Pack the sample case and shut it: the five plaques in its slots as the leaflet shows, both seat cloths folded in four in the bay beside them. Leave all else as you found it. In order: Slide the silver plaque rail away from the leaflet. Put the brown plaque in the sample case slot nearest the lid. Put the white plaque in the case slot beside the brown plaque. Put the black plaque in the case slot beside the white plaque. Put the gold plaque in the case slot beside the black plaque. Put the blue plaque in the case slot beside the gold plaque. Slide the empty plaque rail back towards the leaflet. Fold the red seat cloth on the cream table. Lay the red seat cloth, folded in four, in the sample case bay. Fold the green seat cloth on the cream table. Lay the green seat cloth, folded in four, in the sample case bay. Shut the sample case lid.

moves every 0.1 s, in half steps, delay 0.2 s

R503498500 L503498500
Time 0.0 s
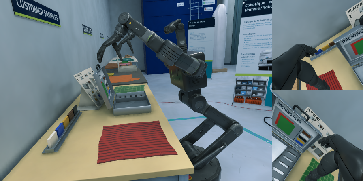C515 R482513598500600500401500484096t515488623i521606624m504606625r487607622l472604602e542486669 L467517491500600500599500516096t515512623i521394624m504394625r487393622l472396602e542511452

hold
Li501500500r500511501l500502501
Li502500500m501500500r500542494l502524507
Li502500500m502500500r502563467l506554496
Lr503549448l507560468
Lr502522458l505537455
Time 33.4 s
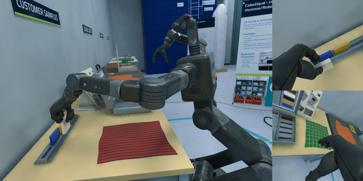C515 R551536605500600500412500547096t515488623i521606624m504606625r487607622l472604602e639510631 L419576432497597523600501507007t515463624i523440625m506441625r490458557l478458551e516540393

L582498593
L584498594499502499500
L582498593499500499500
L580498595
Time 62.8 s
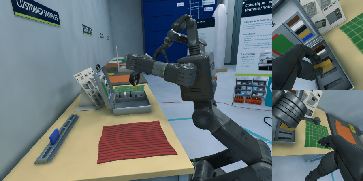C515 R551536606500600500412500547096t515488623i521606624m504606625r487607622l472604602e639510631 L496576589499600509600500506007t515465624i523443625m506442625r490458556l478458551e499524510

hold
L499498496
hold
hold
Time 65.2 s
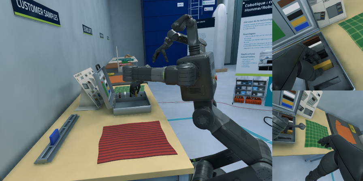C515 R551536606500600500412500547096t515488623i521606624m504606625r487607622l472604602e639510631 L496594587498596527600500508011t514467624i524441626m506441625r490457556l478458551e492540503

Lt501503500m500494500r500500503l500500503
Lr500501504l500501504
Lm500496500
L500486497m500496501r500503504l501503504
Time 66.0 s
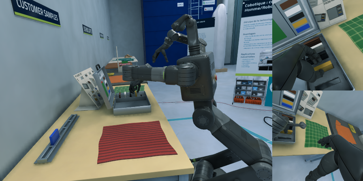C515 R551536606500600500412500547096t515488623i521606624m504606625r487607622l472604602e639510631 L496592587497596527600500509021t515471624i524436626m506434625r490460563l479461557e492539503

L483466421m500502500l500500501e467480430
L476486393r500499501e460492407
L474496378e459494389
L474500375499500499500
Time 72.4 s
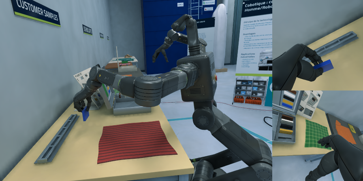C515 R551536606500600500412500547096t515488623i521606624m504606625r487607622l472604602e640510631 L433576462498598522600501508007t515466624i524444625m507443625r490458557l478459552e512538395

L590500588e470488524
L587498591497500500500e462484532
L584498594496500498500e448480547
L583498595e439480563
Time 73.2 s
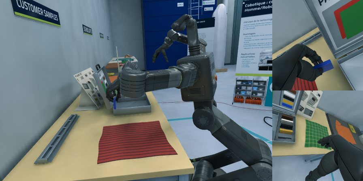C515 R551536606500600500412500547096t515488623i521606624m504606625r487607622l472604602e640510631 L468576497498598517600501507007t515466624i524444625m507443625r490458556l478459551e499534409

L560498608
L558498612
L554498613499500499500e467482646
L551498613496502498500e482476648
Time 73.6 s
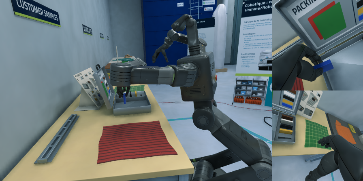C515 R551536606500600500412500547096t515488623i521606624m504606625r487607622l472604602e640510631 L480576518498599515600501507007t515466624i524444625m507443625r490458556l478459551e486529433

L546498614e500458643
L544498614497500500500e511464638
L541498617e521476637
L541498617497500500500
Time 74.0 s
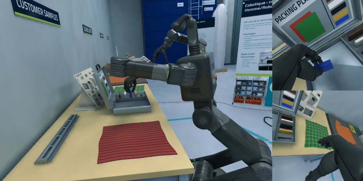C515 R551536606500600500412500547096t515488623i521606624m504606625r487607622l472604602e640510631 L490576540499599513600500506007t515466624i524444625m507443625r490458556l478459551e482524461

L538498614
L538496614499502499500
L538496614
L538496614499502501500
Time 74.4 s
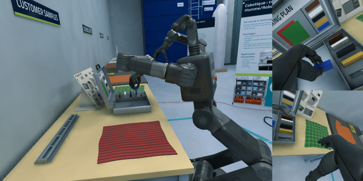C515 R551536606500600500412500547096t515488623i521606624m504606625r487607622l472604602e639510631 L498576564499599510600500507007t515466624i524444625m507443625r490458556l478459551e487521487

L534498601499500501500
L527498578
L516498545500500500500
L506496519
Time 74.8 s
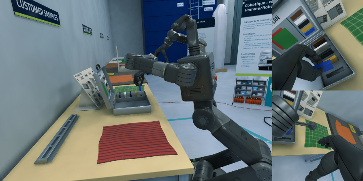C515 R551536606500600500412500547096t515488623i521606624m504606625r487607622l472604602e639510631 L506576585500600508600500506007t515466624i524444625m507443625r490458556l478459551e498523508

hold
Lt503486496
hold
L500500497
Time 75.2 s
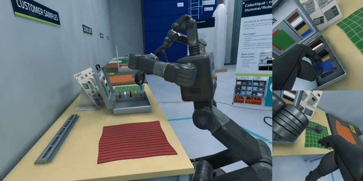C515 R551536606500600500412500547096t515488623i521606624m504606625r487607622l472604602e639510631 L507576590500600508600500506007t515466624i524444625m507443625r490458556l478459551e502524514

L500516497501498501500
L499534496501496501500
L500546494500494500500
L500544497500494500500
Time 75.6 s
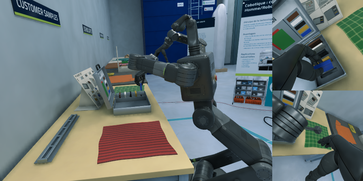C515 R551536606500600500412500547096t515488623i521606624m504606625r487607622l472604602e639510631 L507579590499600509600500507007t516466624i524444625m507443625r490458556l478459551e502525514

L500536497
L501526499
L501516501e501526504
L501510504503500500500e501528504
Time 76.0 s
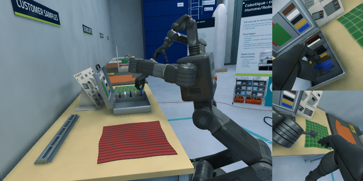C515 R551536606500600500412500547096t515488623i521606624m504606625r487607622l472604602e639510631 L507587590499600508599500510007t516466624i524444625m507443625r490458556l478459551e502530515

L500508500511500501500
L500506492518500502500
L501506486524500503500
L501508483523500501500
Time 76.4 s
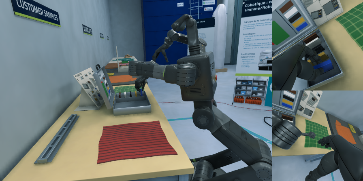C515 R551536606500600500412500547096t515488623i521606624m504606625r487607622l472604602e639510631 L507590590498599513599500510007t516466624i524444625m507443625r490458556l478459551e501534515

L502516485517500501500
L502522487t502489497i498506499m499505498e491528490
L502516493t501496499i499502499m500502499
L500508497t500501500i500500499m500499500
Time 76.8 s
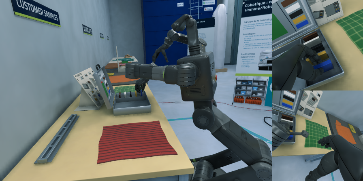C515 R551536606500600500412500547096t515488623i521606624m504606625r487607622l472604602e639510631 L507592588498597526600500510007t516466624i524444625m507443625r490458556l478459551e497537509

Lt500501500i501499500m500499500
Lt500502500i500498500m500498500
Lt500502500i500497500m500498500
Lt500504500i500494500m500494500r500501501l500501501
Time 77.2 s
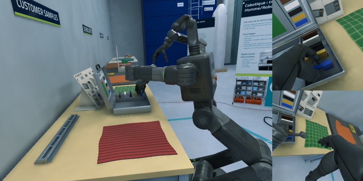C515 R551536606500600500412500547096t515488623i521606624m504606625r487607622l472604602e639510631 L507594588498597526599500510011t515468625i525442626m506442625r490458556l478459551e496540509

Lt500502500i500495500m500494500r500503503l500501504
Lm500494500r500502506l500501503
Ll501502503
L500486497r500500503l501502503
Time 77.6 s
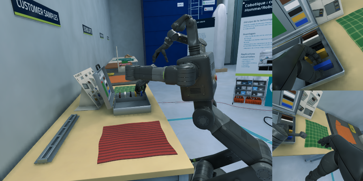C515 R551536606500600500412500547096t515488623i521606624m504606625r487607622l472604602e639510631 L507594588498597526600500510018t515471625i524437625m506438625r490460558l478460554e496540509

L499468496m500496501r500500502l501501503
L497448494t500505500i499495500m500491501r500500502
L496436487t500510500i499489500m500490500r500500502l500500502
L490440466499500499500t500513500i500487500m500489500r500500502
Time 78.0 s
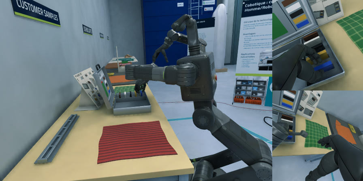C515 R551536606500600500412500547096t515488623i521606624m504606625r487607622l472604602e639510631 L507591588497597526599500510021t515471625i524436625m506433625r490460563l479461557e496539509

L479454432497500500500r500500502e470456446
L468470405m500497500l500499501e462448422
L463478390496500498500e461458409
L462482386494500500500i500499500e461470397
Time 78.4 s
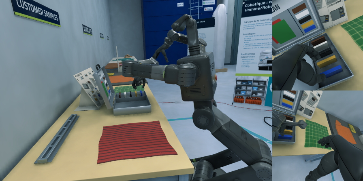C515 R551536606500600500412500547096t515488623i521606624m504606625r487607622l472604602e639510631 L504581579497597525599500510046t515484625i524423625m506422625r490460566l479462559e493533503

L463484388494500500500e471464397
L463484388494500500500e477460388
L463482388493500498500e483472386
L464482385e488488379
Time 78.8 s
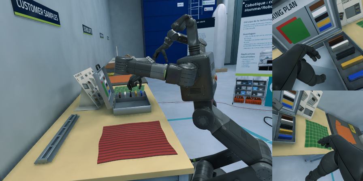C515 R551536606500600500412500547096t515488623i521606624m504606625r487607622l472604602e639510631 L496577558498597522599500510048t515485625i524422625m507421625r490460566l478461560e485525483

L462484386494502500500e495498378
L461484387494502500500e505500377
L459484389494500500500e514502375
L456484389494500500500e525504375
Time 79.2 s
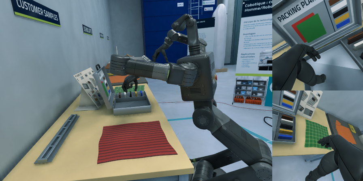C515 R551536606500600500412500547096t515488623i521606624m504606625r487607622l472604602e640510631 L488574536498598519600500509048t515485625i524422625m507421625r490460566l478461560e482521460

L453486391494500500500
L449488393494500500500
L443490395494500500500
L436492399494500500500
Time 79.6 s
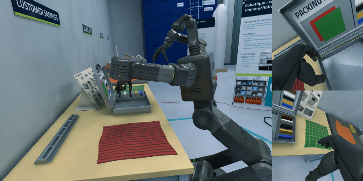C515 R551536606500600500412500547096t515488623i521606624m504606625r487607622l472604602e640510631 L479572514499599516600500509048t515485625i524422625m507421625r490460566l478461560e486522434

L430494404494500500500
L424498410494502500500
L417502414493502501500
L411506422493500501500
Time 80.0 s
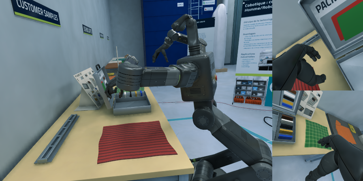C515 R551536606500600500412500547096t515488623i521606624m504606625r487607622l472604602e640510631 L468571497499599513600500509048t515485625i524422625m507421625r490460566l478461560e496528414

L404510433494500500500
L398512444494500500500
L392518455494500500500
L390522467494500503500e479494524
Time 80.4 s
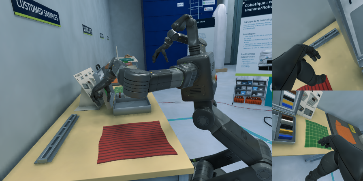C515 R551536606500600500412500547096t515488623i521606624m504606625r487607622l472604602e640510631 L448572480500600508600499508048t515485625i524422625m507421625r490460566l478461560e502533405

L388524477494500503500
L386522481496500501500
L386526484496500501500
L386526484496500501500
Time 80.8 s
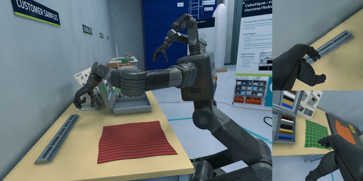C515 R551536606500600500412500547096t515488623i521606624m504606625r487607622l472604602e640510631 L426577473500600504600500508048t515485625i524422625m507421625r490460566l478461560e499533408

L387524486496502501500
L403520488496502501500
L425514492497500503500
L455508498
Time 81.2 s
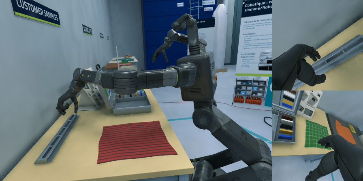C515 R551536606500600500412500547096t515488623i521606624m504606625r487607622l472604602e640510631 L403582469501600501600499507048t515485625i524422625m507421625r490460566l478461560e491534419

L482502500
hold
hold
hold
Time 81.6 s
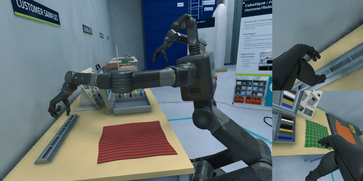C515 R551536606500600500412500547096t515488623i521606624m504606625r487607622l472604602e640510631 L395584468500600500600500507048t515485625i524422625m507421625r490460566l478461560e487535428

L501498501
hold
L501506501
L501524501e499502501
L501544501
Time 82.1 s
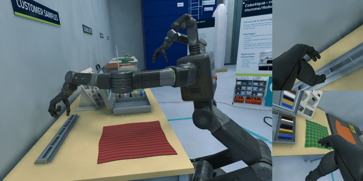C515 R551536606500600500412500547096t515488623i521606624m504606625r487607622l472604602e640510631 L395584468500600500600500507048t515485625i524422625m507421625r490460566l478461560e487535428

L501560501
L501564501
L503562500
L503548500t500494500i500505500m500505500
